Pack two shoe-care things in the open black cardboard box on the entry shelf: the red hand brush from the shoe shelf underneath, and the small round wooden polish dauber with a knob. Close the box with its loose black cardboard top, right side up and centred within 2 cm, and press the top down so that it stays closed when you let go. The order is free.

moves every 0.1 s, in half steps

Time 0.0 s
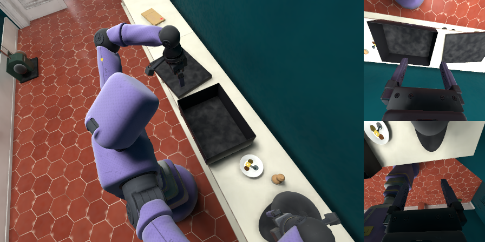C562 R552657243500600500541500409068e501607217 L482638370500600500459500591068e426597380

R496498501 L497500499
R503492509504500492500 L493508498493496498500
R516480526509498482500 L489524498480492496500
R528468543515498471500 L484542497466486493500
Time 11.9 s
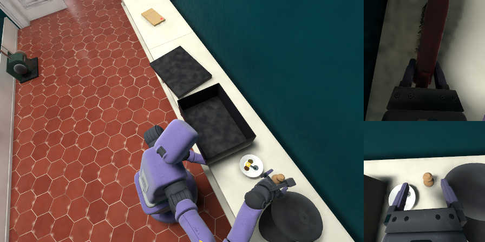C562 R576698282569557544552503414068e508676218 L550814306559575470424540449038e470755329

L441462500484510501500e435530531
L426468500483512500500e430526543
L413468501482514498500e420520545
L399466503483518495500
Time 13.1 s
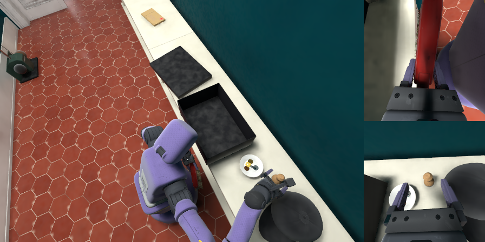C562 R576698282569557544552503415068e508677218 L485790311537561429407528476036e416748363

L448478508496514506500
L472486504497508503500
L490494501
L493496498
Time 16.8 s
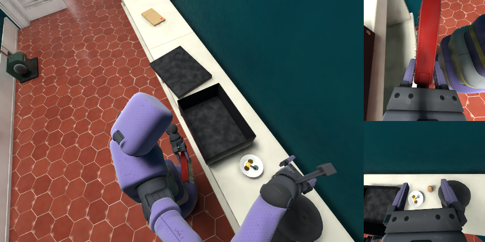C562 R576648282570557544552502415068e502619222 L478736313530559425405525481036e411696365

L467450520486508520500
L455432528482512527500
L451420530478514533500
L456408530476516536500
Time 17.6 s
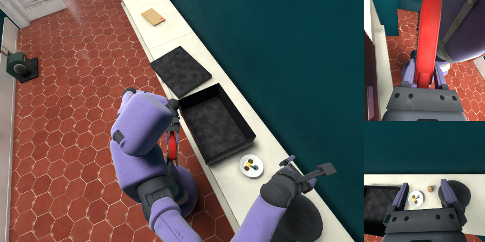C562 R576648282570557544552502415068e502619222 L467699325493542409402478498036e415678382

L540408522500490517500
L548416523507482514500
L558424526514476510500
L572438536518474502500
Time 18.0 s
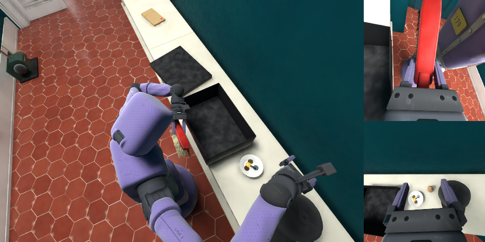C562 R576648282570557544552502414068e502619222 L479682331502549413406470482036e424675386

L587454544518478496500
L597478549520482491500
L604500550523486486500
L600530550523492486500
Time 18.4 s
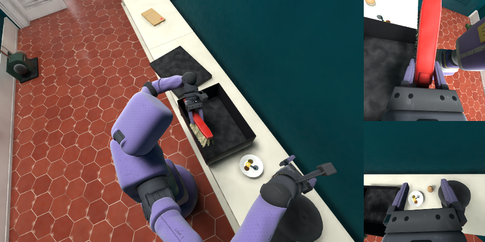C562 R576648282570557544552502414068e502619222 L501679342515561422408480467036e441674386

L594554544521494488500
L581566537520494491500
L569570533521496493500
L561572529521498493500
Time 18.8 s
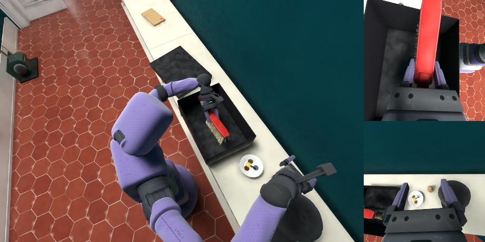C562 R576648282570557544552502414068e502619222 L518695350520571432408490463036e453676382

L556572527519498493500
L551570525519496493500
L544568523517496494500
L529560515511498496500
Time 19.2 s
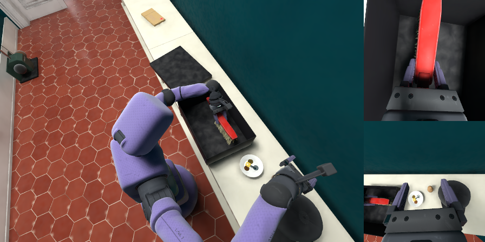C562 R576648282570557544552502414068e502619222 L529710355523578442408498461036e461678376

L513550508508498497500
L501538504
L496526501
L497512499
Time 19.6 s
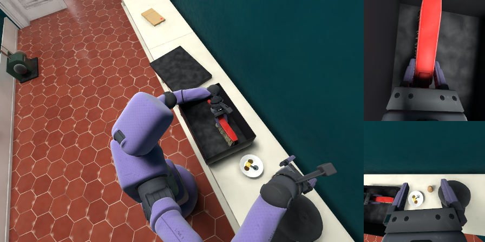C562 R576648282570557544552502415068e502619222 L530718356524579444408500460036e463681374

hold
hold
L498498501
hold
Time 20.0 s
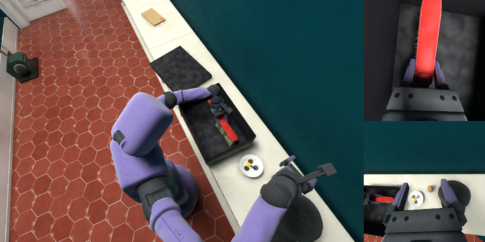C562 R576648282570557544552503415068e502619222 L531718356524579444408500460036e463680374

L496498499
hold
hold
hold
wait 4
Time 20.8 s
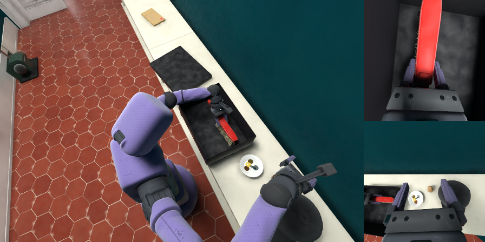C562 R576648282570557544552502415068e502619222 L530718356524579444408500460036e463681374

L496498499500500500525
hold
hold
hold
hold
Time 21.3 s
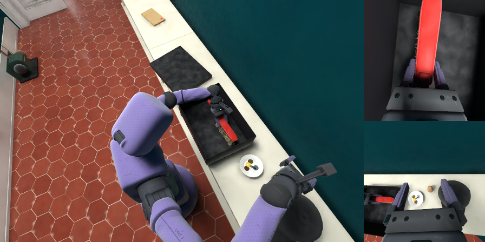C562 R576648282570557544552502415068e502619222 L530718356524580444408499460036e463681374

hold
hold
hold
R496498499 L498498501
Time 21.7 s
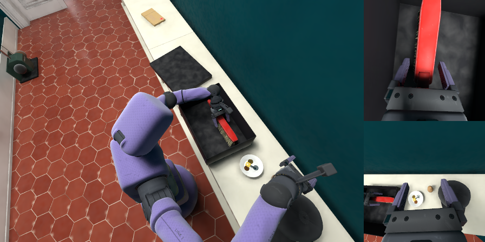C562 R576648282570557544552502415068e502619222 L530718356524580444408499460061e463680374

R487502481494506508500 L496478506
R476508455487514517500 L489454512
R462512428479520526500 L484438520503506497500
R451520407476522534500 L480432528508514493500
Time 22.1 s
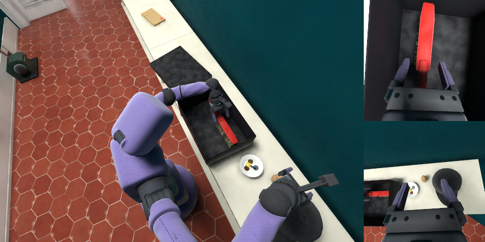C562 R570650270564571529542500409068e499619219 L528708360523580445407502463061e462677377

R445528398482520538500 L476446529514522491500
R446536400491514535500 L474468528519530489500
R458544417503506527500 L474480528524536485500
R473550440512498517500 L471482531526540484500
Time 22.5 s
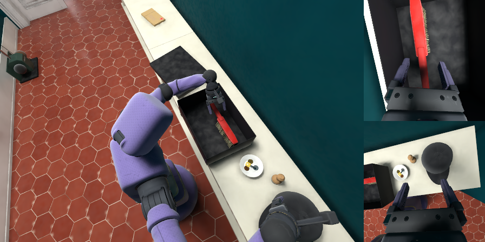C562 R561658251549584523535506406068e493628209 L523700367520586454402515487061e460673380

R487550469514494510500 L469480534528544484500
R501546491513494506500 L468478537530548483494
R511542507508494506500 L465478540531550485500
R517536517506496506500 L465478544533552484487
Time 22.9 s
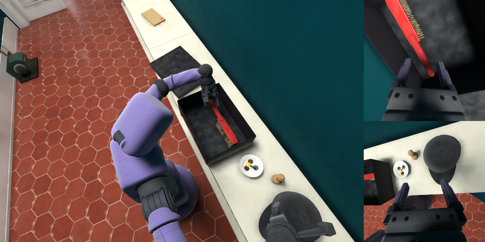C562 R563667249544584533539515409068e494639206 L517696374516593466406525523055e455669384

R527534529503496508500 L463478545533554484500
R539536544499496509500 L463478545531554485493
R548540564492496507500 L466478543529554486500
R554542581489498504500 L468480541530552488494
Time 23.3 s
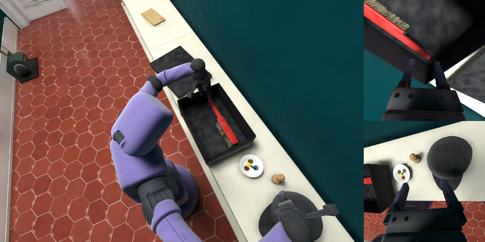C562 R573677261536588531540515410068e504628217 L509691385518597484431524568035e449665387

R551546592487500498500 L467484539528552490500
R546550596485500495500 L467488539526552491493
R539558588488500491500 L469490538527552493500
R528568575490500489500e545542582 L468492537528552495493
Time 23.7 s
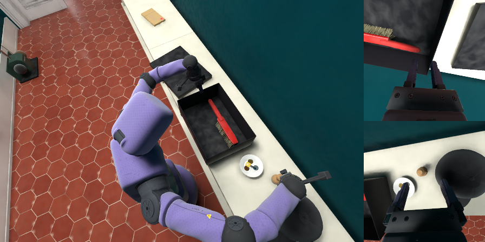C562 R583690281539589522540505409068e518628240 L502689394521598498465509593021e441662390

R518564551492500490500 L468496537526552495500
R509552531 L466498535527554499493
R503530514499500496500 L465502533526554502500
L467504533525552504495
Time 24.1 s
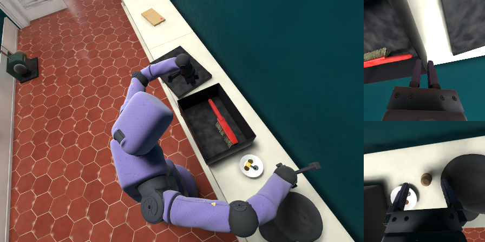C562 R586700287543588519540500409068e522634248 L495689402522597508505491599007e432659391

R496500499 L469508532525552506500
L469512532526552508494
L470516530527554510500
L470518530527554512500
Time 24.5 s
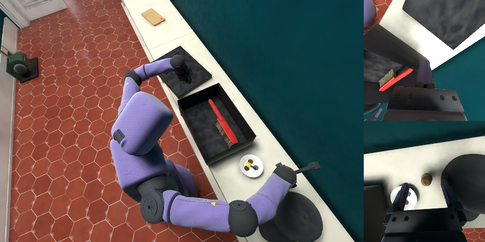C562 R586700287543588519540500409068e522634249 L489692409522596518545474585000e424657391

L468522530528554514500
L468524530526556514500
L468524530527558516500
L468526530529558517500
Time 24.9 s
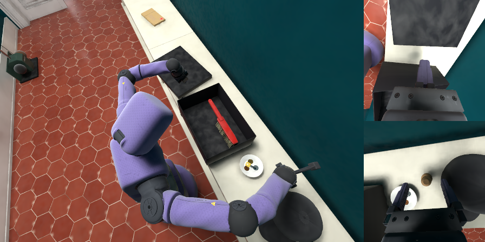C562 R586700287543588519541500409068e522634249 L482698417521593529579467552000e418654390

L468526530529558515500
L468526530527558518500
L469526528527558518500
L469526526529558517500
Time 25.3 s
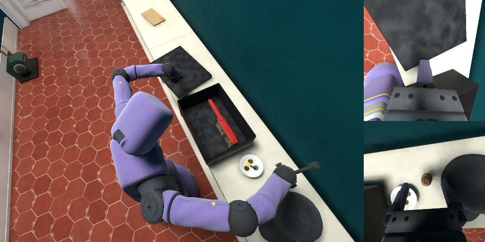C562 R586700287543588519540500409068e522634249 L476705424524589538596472505000e412651388

L468524524529558517500
L470524523528556520500
L471522521526552519500
L474520517525550517500
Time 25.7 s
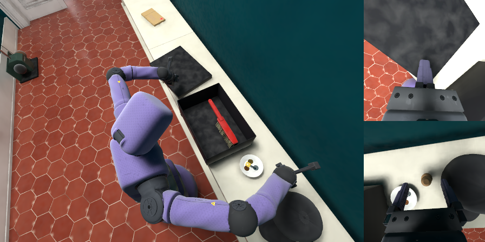C562 R586700287543588519540500409068e522634249 L470710428528585544593487466000e409647387

L477514514522542514500
L482510510517530511500
L489506504508518506500
L496500499503506501500
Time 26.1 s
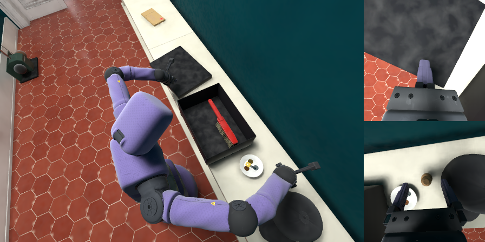C562 R586700287543588519540500409068e522634249 L467713431533582547582500443000e408645386

hold
hold
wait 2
L501498496
L500498494
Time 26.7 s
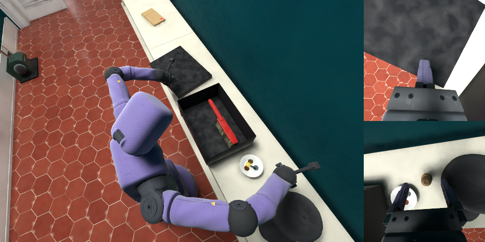C562 R586700287543588519540500409068e522634249 L467713431533582547582500443000e408645386

Le498512501
hold
hold
hold
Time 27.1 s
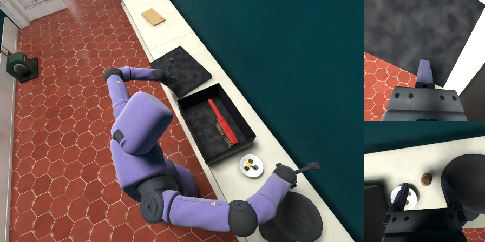C562 R586700287543588519540500409068e522634249 L467713431533582547582500443000e407646386

R499512498505488490500
R498526501512478479497
R496534501512478479500
R496538501509482484493
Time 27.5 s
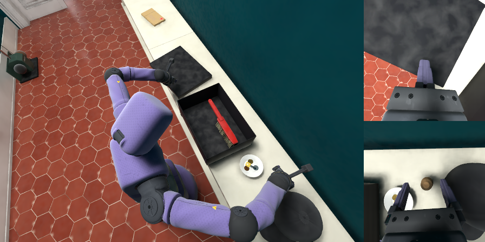C562 R586706288550581531553500415061e522637245 L467713431533582547582500443000e407646386

R496540501506488492500
R496540499503496497497
R495538498
R495534498500500500460
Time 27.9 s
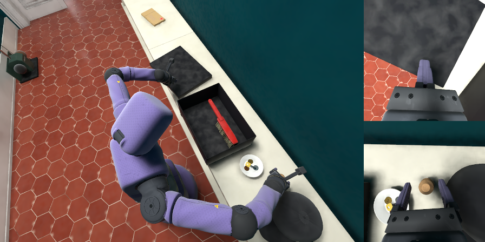C562 R586715288551579535556501417052e523643246 L467713431533582547582500443000e407646386

R495520498500500500460
R496504499500500500460
R496498499500500500469
hold
hold
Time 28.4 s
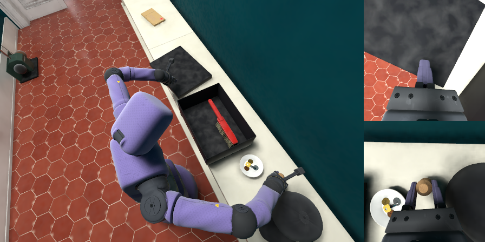C562 R586717288551579535556501417030e524645247 L467713431533582547582500443000e407646386

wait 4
R493500498
hold
hold
hold
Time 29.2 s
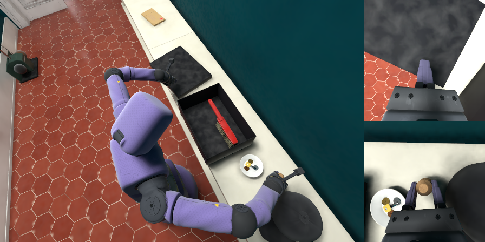C562 R586717288551579535556501417030e524644247 L467713431533582547582500443000e407646386

R497476497498500501500
R495450493496502499500
R486432484494502500500
R471426472492502503500
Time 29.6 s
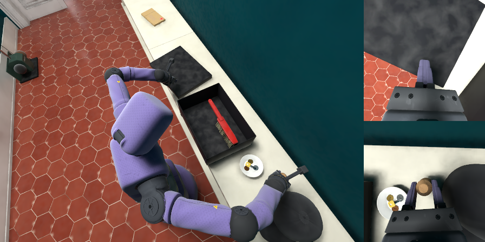C562 R585708286551580532555498417030e522637244 L467713431533582547582500443000e407646386

R450428454489502504500e467444448
R434434438487502505500e456448435
R427440430486500507500e446456430
R424446429486500509500
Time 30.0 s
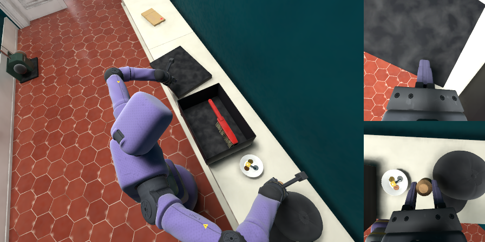C562 R572693274549584524555492417030e512625230 L467713431533582547582500443000e407646386

R424452433489498510500
R426456439489496512500
R430460446495494515500
R435462455499494515500
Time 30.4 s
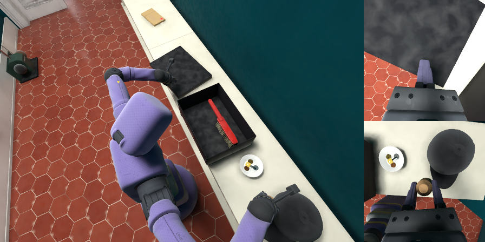C562 R557683261541589520557491419030e498625214 L467713431533582547582500443000e407646386

R437468465505490515500e451524456
R440474474512484515500e453526461
R445480487519478512500e459528468
R448486501527472510500e464526475
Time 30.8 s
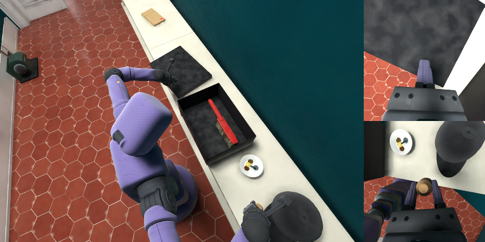C562 R544676256530590532567504425030e486630205 L467713431533582547582500443000e407646386

R454496520534464507500e478530480
R461504539541458507500
R468512560542452506500
R471514576540450505500
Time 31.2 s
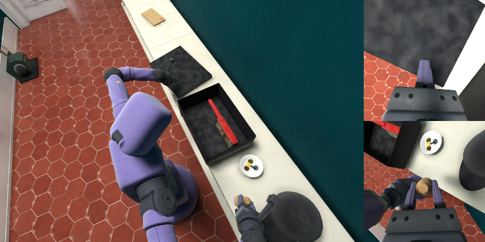C562 R536677264510578562585526454030e485638202 L467713431533582547582500443000e407646386

R472512590532452501500
R471508599527454499500
R469500606520460497500
R467496611511466494500
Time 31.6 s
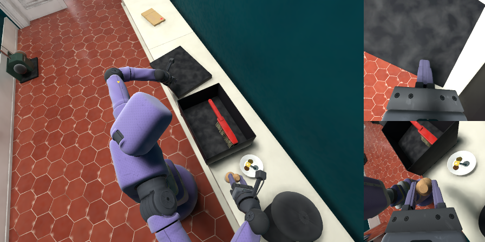C562 R530679286486564576594532491030e499656208 L467713431532582547582500443000e407646386

R467494611506472492500
R466494609503476490500
R468498602499480490500
R468502596496484489500
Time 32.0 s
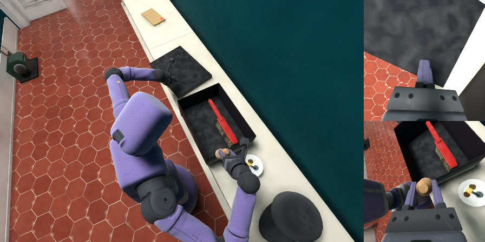C562 R524679307476564573596527509030e514669227 L467713431532582547582500443000e407646386

R467510592493486487500
R466518590492486488500
R465528593490486484500
R465536593492488482500
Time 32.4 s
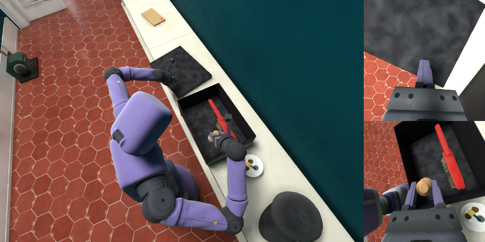C562 R515683331473571565596518520030e521671249 L467713431532582547582500443000e407646386

R466542586492490484500
R469548574494490483500
R474554560497492484500
R479558548498494488500
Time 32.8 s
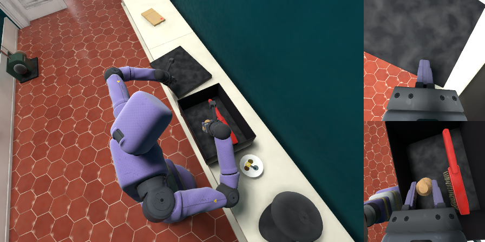C562 R509694348477578559596507528030e520674266 L467713431533582547582500443000e407646386

R482564540500494489500
R488568532503494490500
R491560518502498493500
R496550506501500496500
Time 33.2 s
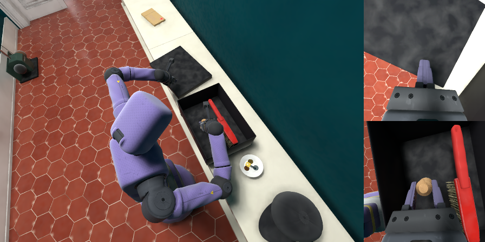C562 R505708355479579558595501532030e516679272 L467713431533582547582500443000e407646386

R498538501
R499528498
hold
R499502496
